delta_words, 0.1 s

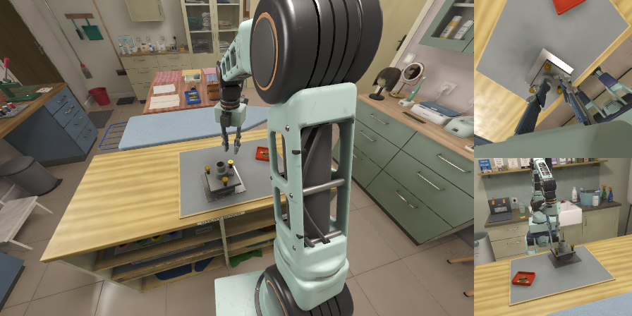R -23 434 513, 0 100 1, 93 0 -36, 31. Base. Camera 649, 0 69 72, 100 0 0

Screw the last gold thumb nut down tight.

R right 10 up 10 near 34 tipaway 0 open 30
